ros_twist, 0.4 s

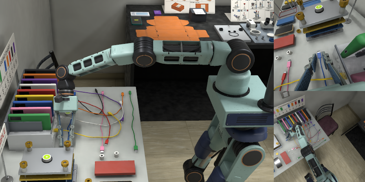R 704 71 40, 0 61 -79, 100 0 0, 23. Base. Camera 532 1285 1041, -8 -84 -53, -100 7 4

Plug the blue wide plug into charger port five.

twist: {linear: {x: 0.000, y: 0.009, z: -0.040}, angular: {x: 0.01, y: 0.00, z: 0.00}}
gripper: {position: 0.023}
cmd_vel: {linear: {x: 0.000, y: 0.000}, angular: {z: 0.000}}
